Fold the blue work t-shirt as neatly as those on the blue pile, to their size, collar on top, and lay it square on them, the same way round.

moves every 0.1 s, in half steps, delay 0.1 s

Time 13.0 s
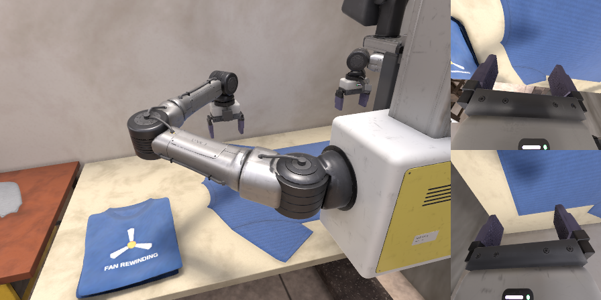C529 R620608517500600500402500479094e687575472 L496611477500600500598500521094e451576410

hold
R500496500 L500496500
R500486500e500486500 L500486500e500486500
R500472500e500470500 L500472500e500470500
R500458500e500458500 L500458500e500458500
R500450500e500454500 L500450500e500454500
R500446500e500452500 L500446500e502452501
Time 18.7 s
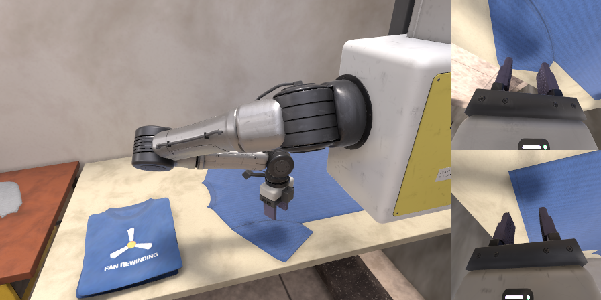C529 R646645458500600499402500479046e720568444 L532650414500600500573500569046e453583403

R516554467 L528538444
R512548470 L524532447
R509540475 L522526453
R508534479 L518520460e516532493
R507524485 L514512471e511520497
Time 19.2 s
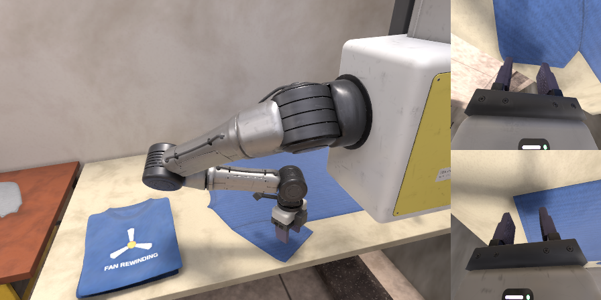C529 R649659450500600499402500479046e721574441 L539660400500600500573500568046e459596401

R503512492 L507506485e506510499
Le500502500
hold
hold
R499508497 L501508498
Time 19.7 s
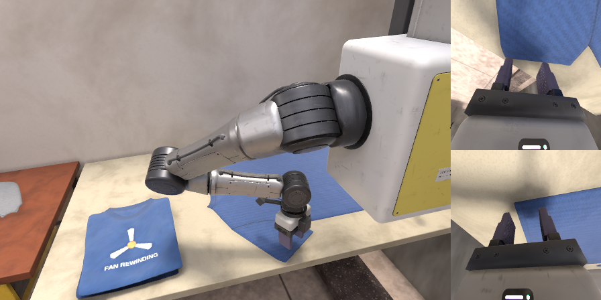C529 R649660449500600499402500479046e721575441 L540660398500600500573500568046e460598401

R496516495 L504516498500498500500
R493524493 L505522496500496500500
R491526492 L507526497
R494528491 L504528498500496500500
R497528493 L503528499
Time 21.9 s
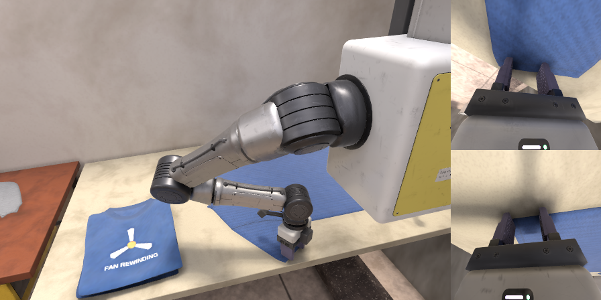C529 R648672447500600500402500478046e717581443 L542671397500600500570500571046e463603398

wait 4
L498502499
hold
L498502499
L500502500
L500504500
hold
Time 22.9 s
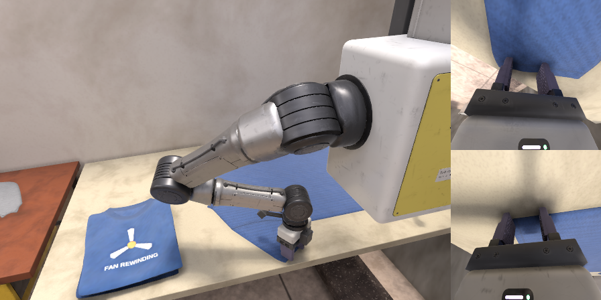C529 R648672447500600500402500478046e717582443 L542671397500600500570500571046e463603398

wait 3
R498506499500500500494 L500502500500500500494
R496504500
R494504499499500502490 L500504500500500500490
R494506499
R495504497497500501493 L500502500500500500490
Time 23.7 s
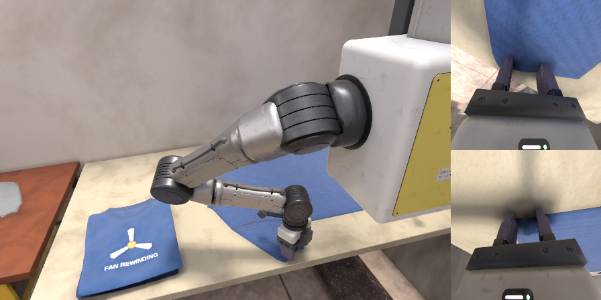C529 R647672447500600501402500478036e716582443 L542672397500600500570500571036e463603398

R493504496 L498504499500500500493
R493506496500500500496 L498504499500500500490
R493506496500500500500
R493506496500500500494 L498502499500500500494
R493506496
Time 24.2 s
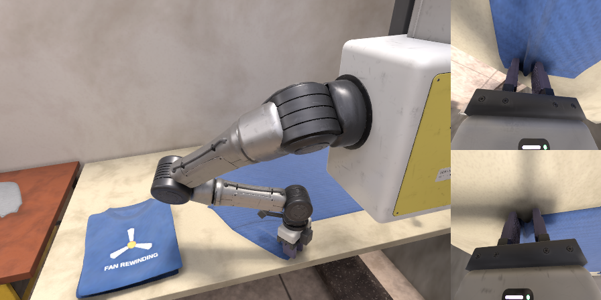C529 R646672447500600501402500478022e715583444 L542672397500600500570500571021e463603398

R493506496497500501495 L499504497500500500495
R493504496
R490504496497500501492 L498504499500500500492
R489506495500500500492 L499504497500500500492
R489506495
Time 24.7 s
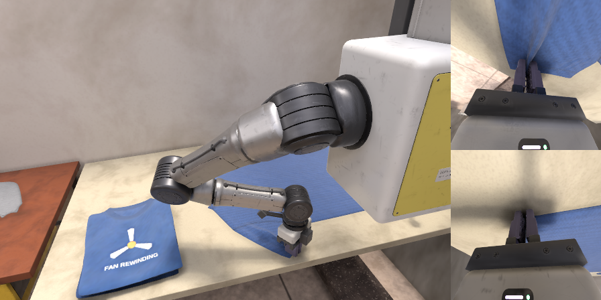C529 R644672446500600500402500478006e714584445 L542672397500600500570499571005e463603398

R493506496499500502495
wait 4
R499504497
hold
hold
hold
R499504497498500499500 L498502499498500499500
R500498500492500497500 L498488503493504496500
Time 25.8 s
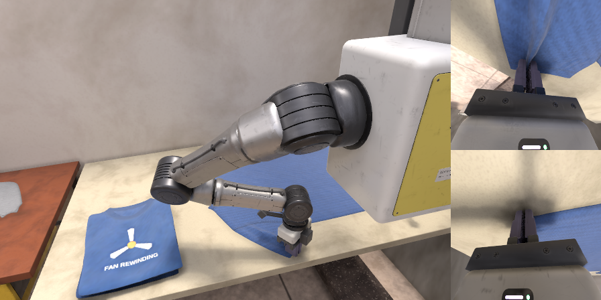C529 R643672446500600500402500479004e713584445 L542671397500600500570499571005e463603398

R499490502486500496500 L496472507488506493500
R499484506483500497500 L493460515489510491495
R497480508485498498500 L494456517489512491500
R498478511488498497500 L496454518491512492500
R496478510488500497500 L494452520491512492500e486456519
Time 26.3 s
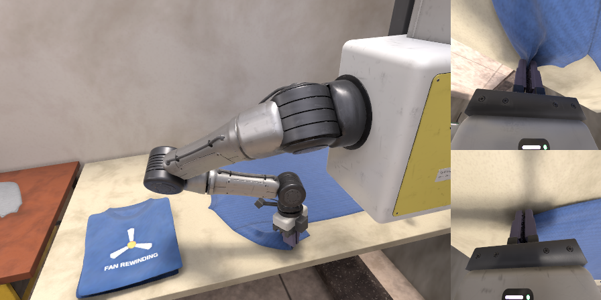C529 R642668447503599488402500478004e712582448 L541662401507599491576501565005e458595401

R498478511488500497500 L491452525493514493500e485452521
R497478512488500497500 L491450530493514493500e486452519
R498478515490500496500 L492450532490514494500
R497478517489500498500 L489450536490516494500
R496478518489500498500 L488450542492516495500
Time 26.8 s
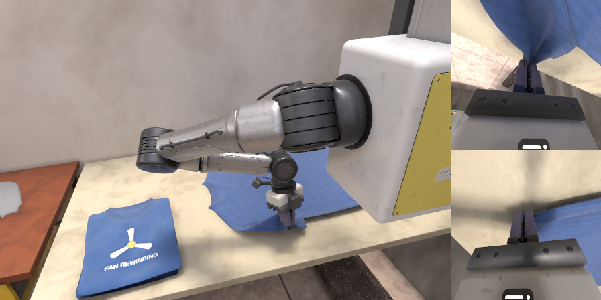C529 R642662450505598479402500478004e711579450 L539650407511598483583500556004e455585405

R496478518488500497500 L486452545492516495500
R494480520488500497500 L485456550492518495500
R495480523489500498500 L486458553490518494500
R495482523489500498500 L486460557490518496500
R494482525490500496500 L485464559490518496500
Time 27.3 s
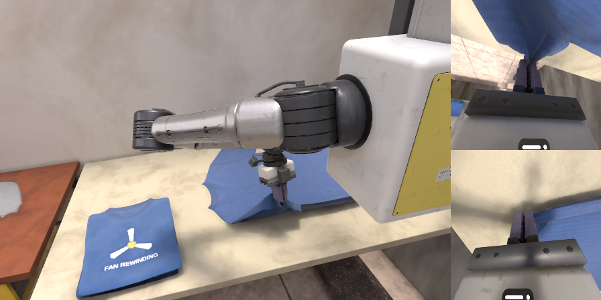C529 R640656456507595468402500478004e709577454 L535637421513595472591500541004e454572410

R493486526490500496500 L482472562490520496500e507470526
R495488527489500498500 L481476564490520496500e514474530
R494490529489500498500 L482482567490520496500e516480531
R494492529489500498500 L484488568490518496500e519488531
R493496526490500496500 L482496567491518499500e522494533
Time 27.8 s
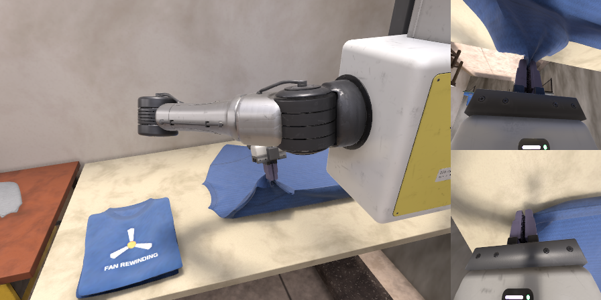C529 R639653463509591460402500478004e705576457 L531632436511592463596500526004e456567416

R494498525492500497500 L481500564493518500500e525494535
R497500517496500500500 L489502540496512500500
hold
L500502500
hold
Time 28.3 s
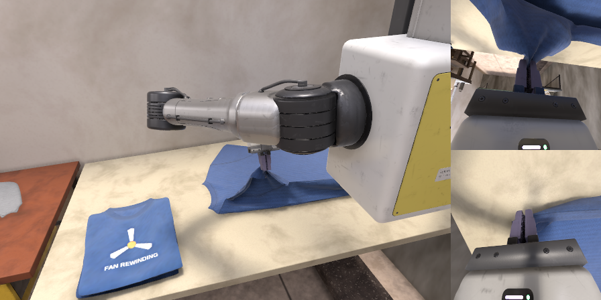C529 R638653467510589456402500478004e702576460 L528631447507590457599500517004e460565422

L500500500
hold
R500500500
hold
hold
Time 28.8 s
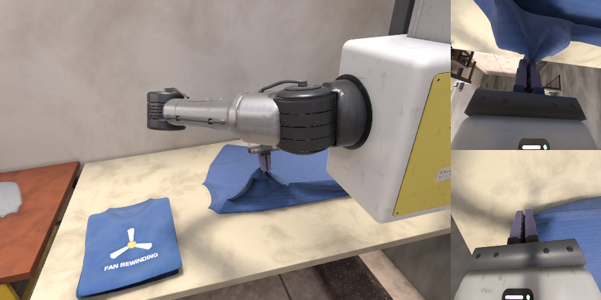C529 R638653467510589456402500478004e702576460 L528631447507590457599500517004e460566422

hold
hold
hold
hold
hold
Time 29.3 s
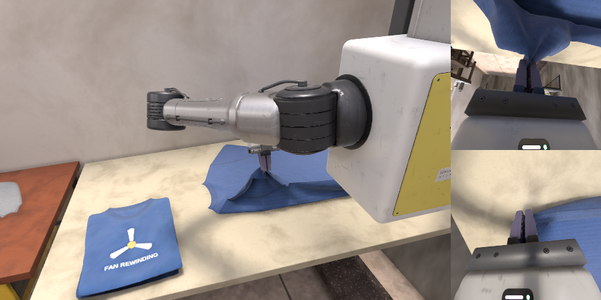C529 R638653467510589456402500478004e702576460 L528631447507590457599500517004e460566422

hold
R497498512496500500500 L493502526496510500500
R497498524492502497500 L488508554494518499500
R494502532492502497500 L485514569492520497500
R495506527491500499500e475502517 L486524564493520500500
R493512522491500499500 L484532556493518500500
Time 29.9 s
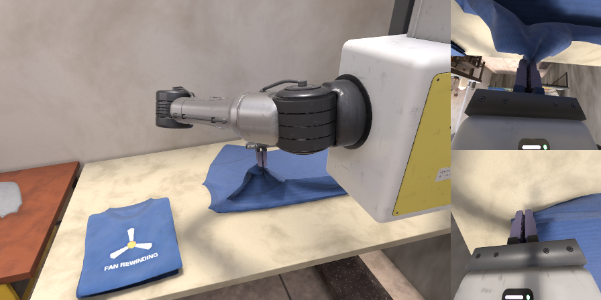C529 R637653472511586451402500479004e698577463 L525634459502588452600500504004e467567429

R495512523492500497500 L485536554493518500500
R496514521492500497500 L486538553493518500500
R497516520492500497500 L488540549493518500500
R497518517494500499500 L490544543494518501500
R497518517494500499500 L489544540494516501500
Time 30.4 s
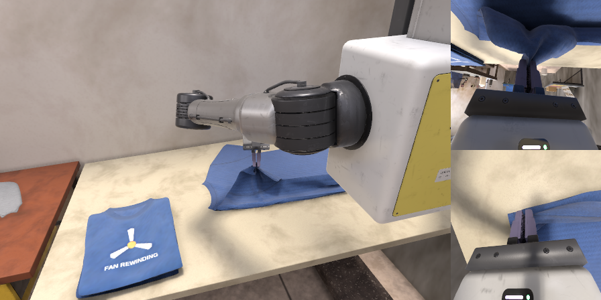C529 R636657477512583445402500479004e693579465 L522643471496584446600499491004e476572435

R495516516494500499500 L490546534494516501500e550522526
R496516514494500499500 L490546531494516501500e551522525
R498518511494500499500 L492544528496514502500e550524522
R499518509494500499500 L494544525496514502500e551528520
R499518509496500500500 L493542522496514502500
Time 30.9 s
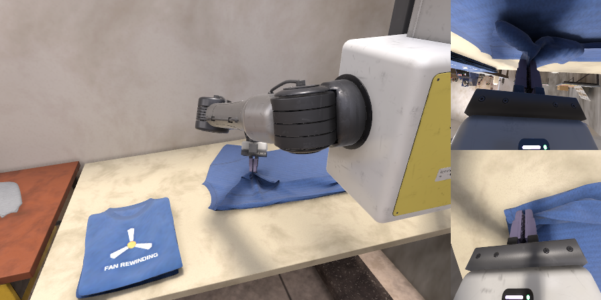C529 R635661480513579440402500479004e687582467 L519655479487581443598500478004e489578442

R499516509496500500500 L494542520494512501500
R499516506496500500500 L495538516496510502500
R497514505497500498500 L497534512497510501500
R498508503498500499500 L497520508499508502500
hold
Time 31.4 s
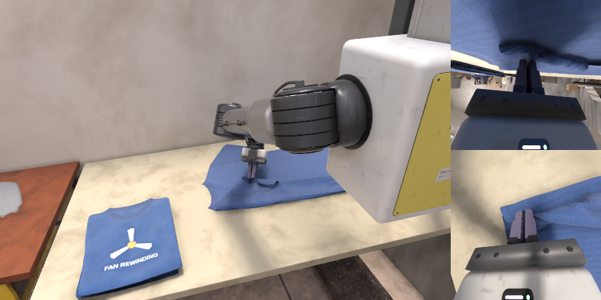C529 R635665482514577437402500479004e682586468 L518665483480579441595500468004e503586445

R502500501 L500500500
hold
hold
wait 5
L500502500
R501500498
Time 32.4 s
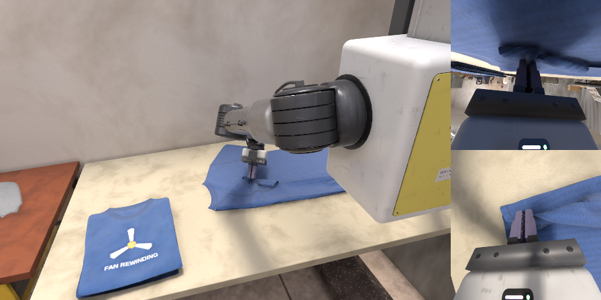C529 R635665482513577437402500479004e682586468 L518665483480579442595500468004e503586445

R500500496 L502500497 B502500500
R501502494 L501500494 B503500500
R503500492 L500500493 B504500500
R504500490 L501500491 B505500500
R503500488 L503500488 B506500500
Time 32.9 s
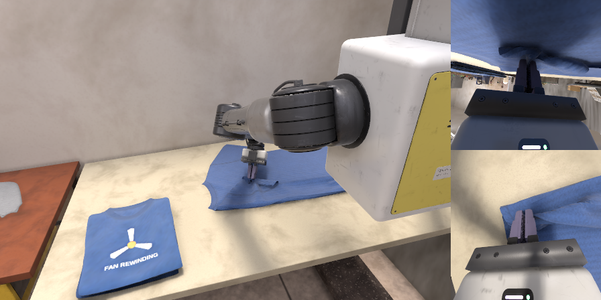C529 R635665482514577437402500479004e683586469 L518665483480579442595500468004e501586445

R503500488 L504500486 B507500500
R502500485 L502500485 B508500500
R504500482 L503500483 B510500500
R506500480 L504500482 B510500500
R506500480 L506498480 B511500500
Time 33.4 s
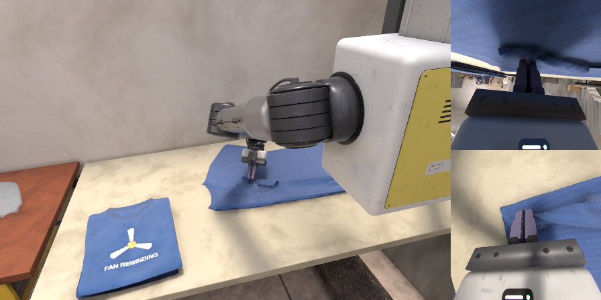C529 R635665482514577437402500479004e685585472 L518665483480579442595500467004e496586449

R505500477 L506500475 B512500500
R504500474498500499500 L506500475 B513500500
R506500475 L506500475e483494494 B513500500
R507500474 L505500473e481492493 B514500500
R507500469 L507500469498500499500e481494493 B515500500
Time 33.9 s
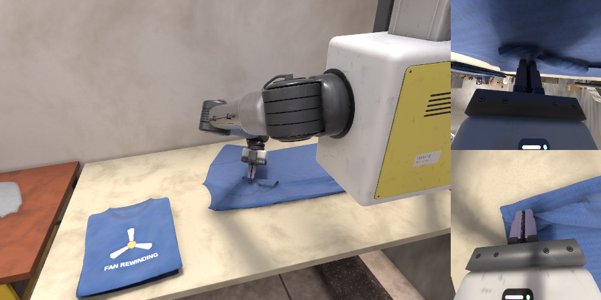C529 R635665482514576437402500479004e687585475 L518665483480579442595500468004e490585452

R507500469 L506500471 B515500500
R507500469e516494493 L506500471 B516500500
R507500469 L508500468 B516500500
R506500468 L507500467 B517500500
R508500468 L506500468 B517500501
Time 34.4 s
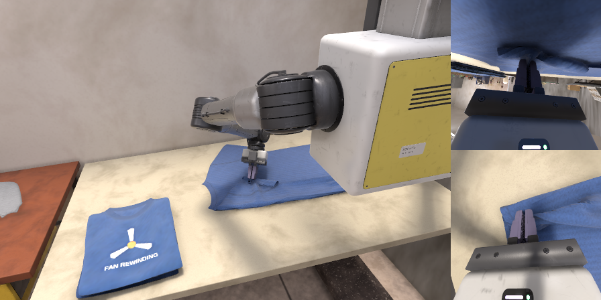C529 R635665482514576437402500479004e689584481 L519665483480579442595500468004e484584458

R508500465 L508500465 B518500501
R508500465 L508500465 B518500500
R508500465 L508500465 B518500500
R510500466 L510500466 B518500500
R508500465 L508500465 B518500500
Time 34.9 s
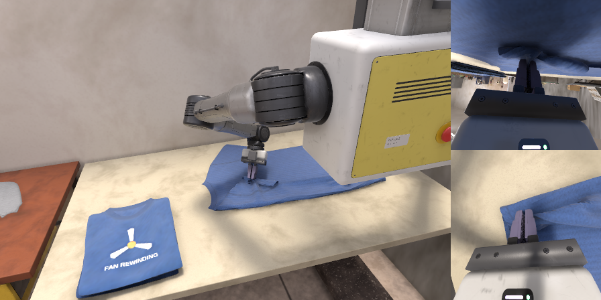C529 R635665482514576437402500479004e692585487 L518665483480579441595500468004e477585463

R508500465 L508500465 B518500500
R508500465 L508500465 B518500500
R508500465 L508500465 B518500500
R508500465 L507500467e490496494 B518500500
R507500467 L507500467 B517500500
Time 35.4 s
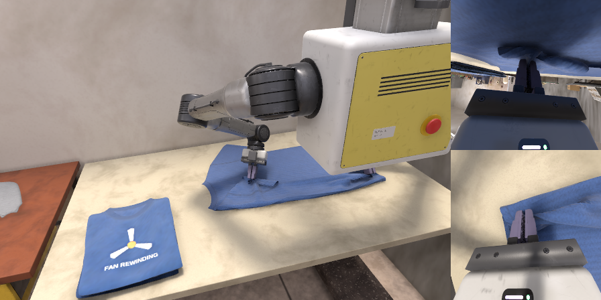C529 R635665482514576437402500479004e694585494 L518665483480579441595500468004e471585471

R508500468 L508500468 B517500500
R508500468 L508500465 B516500500
R508500468e511496493 L507500467 B516500500
R506500471e508496495 L506500471 B516500500
R506500471 L506500471 B516500500
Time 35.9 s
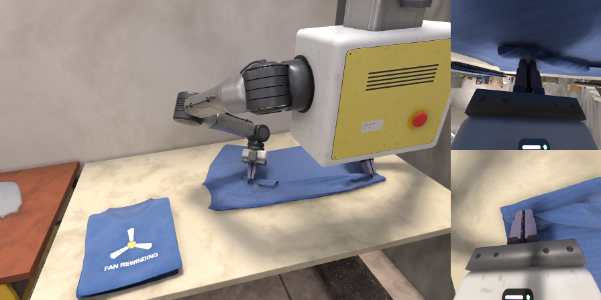C529 R635665482514576437402500479004e695584500 L518665483480579441595500468004e466586477

R507500474 L507500474 B515500500
R505500473 L505500473 B513500500
R505500473 L505500473 B512500500
R506500475 L506500475 B512500500
R507500478 L507500478 B512500500
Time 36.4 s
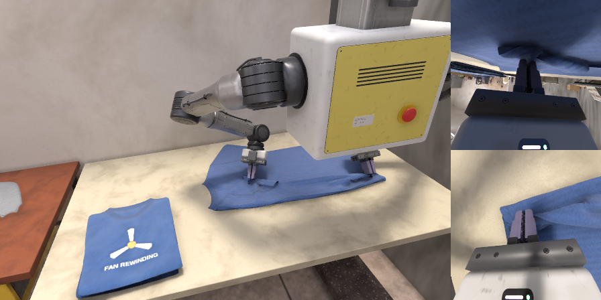C529 R635665482514576437402500479004e696585504 L518665483480579441595500468004e464586481

R504500482 L504500482 B511500500
R504500482 L504500482 B510500500
R504500482 L503500483 B509500501
R505500484 L504500486 B507500501
R503500488 L503500488 B506500500
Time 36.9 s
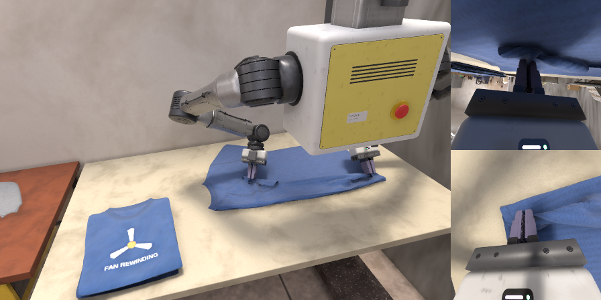C529 R635665482514576437402500478004e697585508 L518665483480579441595500468004e461588486

R502500489 L503500488 B506500499
R501500491 L502500489 B505500500
R501500494 L500500496 B504500500
L500500496
hold
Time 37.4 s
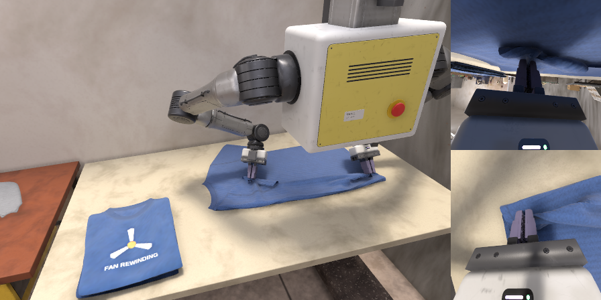C529 R635665482514576437402500479004e697585509 L518665484480579441595500468004e460588487

hold
hold
R500500500 L500500500
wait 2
R502496497498500499500 L499490494497500501500
R501492494496500500500 L500478488496500502500
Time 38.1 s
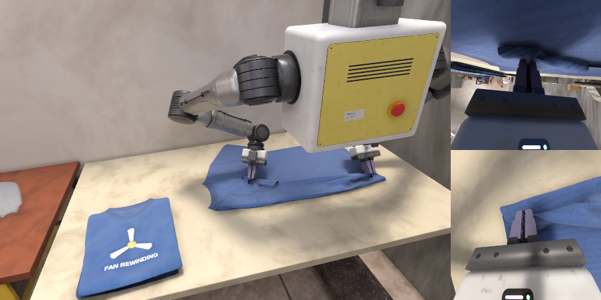C529 R635665482514576437402500479004e697585509 L518665483480578441595500468004e460588487

R504488490494500499500 L501470484494498501500
R505486489493500500500 L500468481493498503500
R504484486491500499500 L500464477491498504500
R504484486489500498500 L501460472489498503500
R504482486490500496500 L501456468489498503500
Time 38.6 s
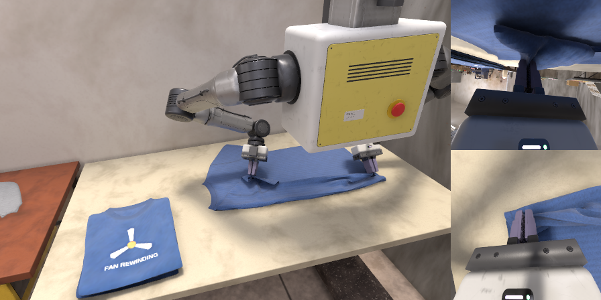C529 R636661479515571431402500479004e698584508 L519655477480574435595500470004e458585486

R507482485488500497500 L499454464488496504500
R508482484488500497500 L501454461485496505500
R507484485488500497500 L504454460485496505500
R505484484486500496500 L504454460485498505500
R504484486483500497500 L501458461483496504500
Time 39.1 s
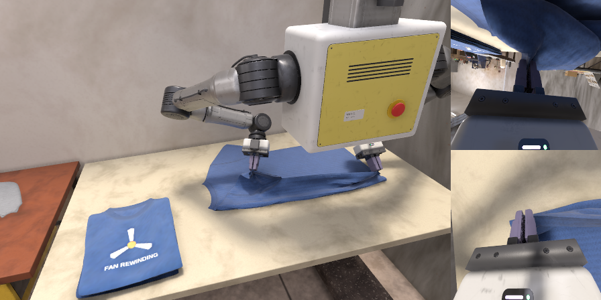C529 R638657475517563424402500479004e699584508 L519644467479565427596500473004e455582485

R506486487485500498500 L502464463483496504500
R505488489485500498500 L502468466483496504500
R505490492484500495500 L502474471483496504500e496494500
R503492495484500495500 L500480477483496504500
R501494498483500497500 L498488485483496504500
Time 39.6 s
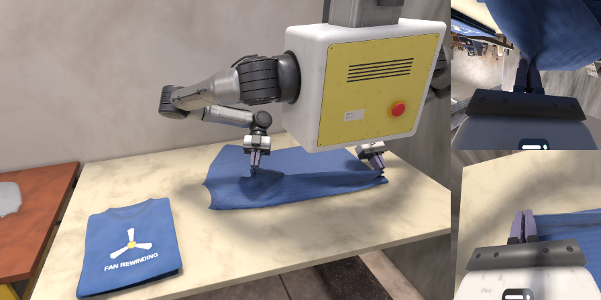C529 R639654473518552417402500479004e698584508 L519636460480554418597500476004e453582484

R503496499485500498500 L499496490483496504500
R502498501486500496500 L499504497483496504500
R500500504486500496500 L498510503483496504500
R500502507483500497500 L495516511485496502500
R499504509485500498500 L497520517485496502500
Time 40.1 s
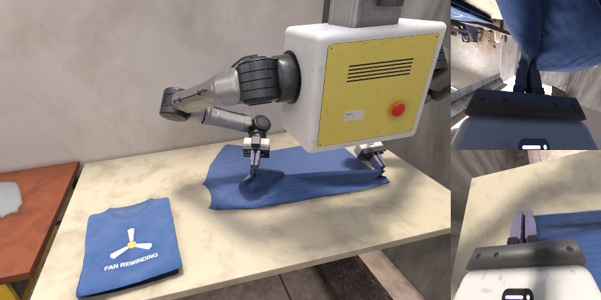C529 R639653473519538410402500479004e695587509 L519637459482540410598500481004e455584484

R499506509486500496500 L498524522485496502500
R499506509488500497500 L499528525486496503500
R499506509488500497500 L495530527489498503500
R498506511488500497500 L496530528489498503500
R498506511489498498500 L496530528487498501500
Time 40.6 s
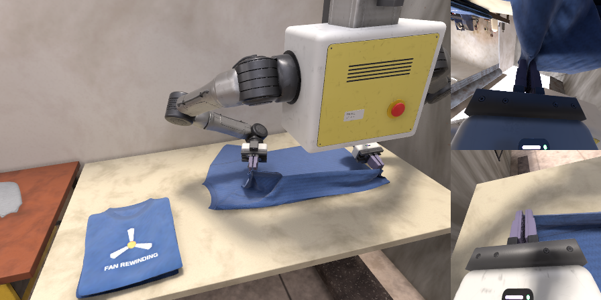C529 R638655475520528406402500479004e692590511 L518643465484529406599500483004e458588485

R497506508489500498500 L496530528489498503500
R499504506492500497500 L497526527490498501500
R500504504492500497500 L499524525492498502500e523504517
R499504506494500499500 L498520522494498501500e524498522
R500504504494500499500 L498518518494498501500e521496520
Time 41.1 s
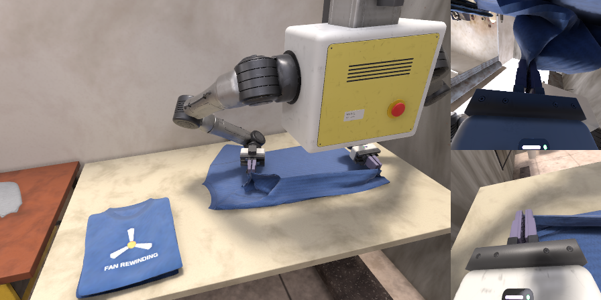C529 R638656477521519404402500479004e689593512 L517651472486519403599500486004e465592489

L498510511
R500500500
L500500500
hold
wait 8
L503486495500496500500
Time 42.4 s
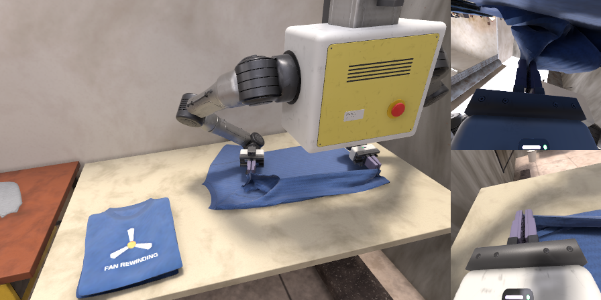C529 R638656478521518404402500479004e688593512 L517652474487517402599500486004e467592490

L506472490503494499500
L508460486503492499500
L510456485503490499500
L515450479503488499500
L517448473503486499500
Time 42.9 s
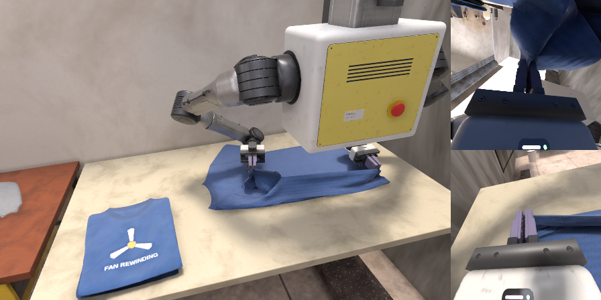C529 R638656478521518404402500479004e688593512 L519644471493520402600500493004e460587488

L520446468504486500500
L522448464504484500500e471470486
L524450461504484500500e472474485
L525454457503484499500
L526460450503484499500
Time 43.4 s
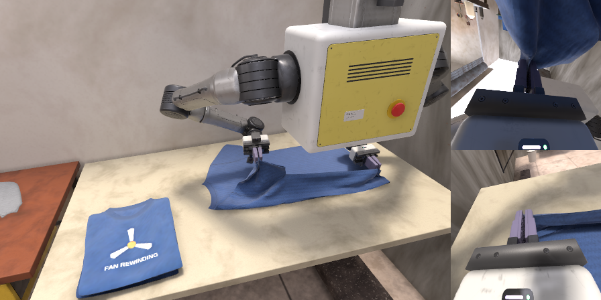C529 R638656478521518404402500479004e688593512 L525630461505524403600500506004e453581483

L528466447504482500500
L528472447504482500500
L527480446504484500500
L524488447504486500500
L523492448503486502500
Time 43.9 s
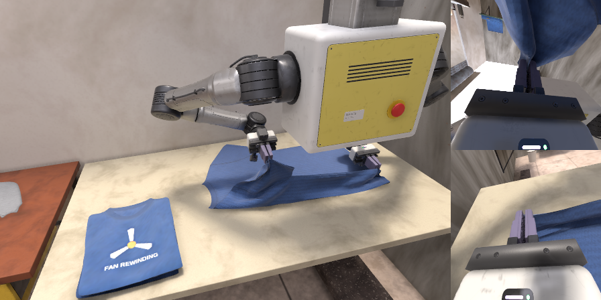C529 R638656478521518404402500479004e688593512 L532623447519528406598500520004e448581477

L521496452502488501500
L518500457503490499500
L516504463503490499500
L512504470502492501500e498504492
L506502483
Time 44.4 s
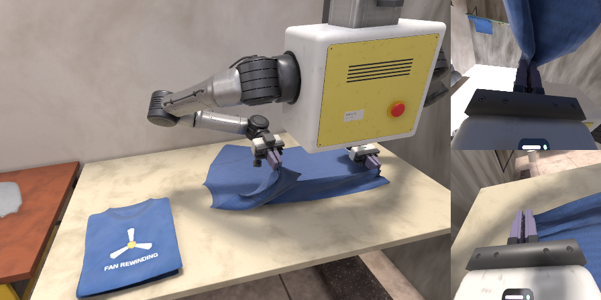C529 R638656478521518404402500479004e688593512 L537623436528530409596500529004e446584473

hold
hold
L500500500
hold
hold
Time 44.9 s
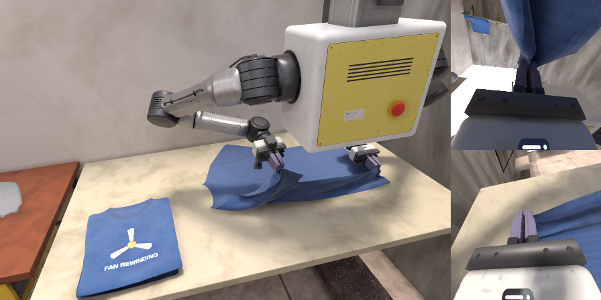C529 R638656478521518404402500479004e688593512 L537623435528531409595500530004e446584473

hold
hold
hold
hold
hold
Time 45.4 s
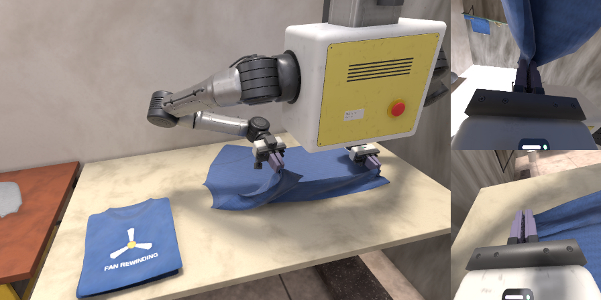C529 R638656478521518404402500479004e688593512 L537623435528531409595500530004e446584473

hold
hold
hold
hold
L493498507
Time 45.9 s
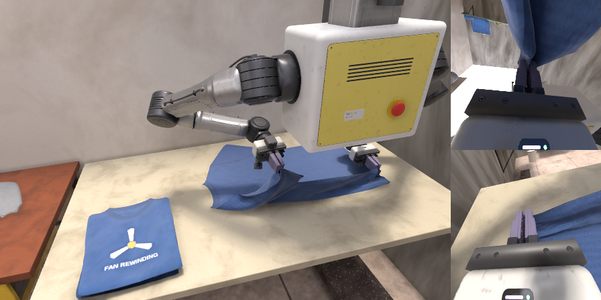C529 R638656478521518404402500479004e688593512 L537623435528531409595500530004e446584473

L486496515501502498500
L482496522500504500500
L483496527498506499500
L484496533498508499500
L483498534498510499500
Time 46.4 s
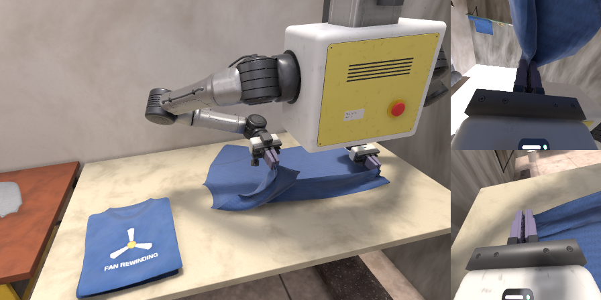C529 R638656478521518404402500479004e688593512 L534622440526530408596499527004e445581473

L481500538497510501500
L481500542497510501500
L481502545497510501500
L480506547497510498500
L481510549496510500500
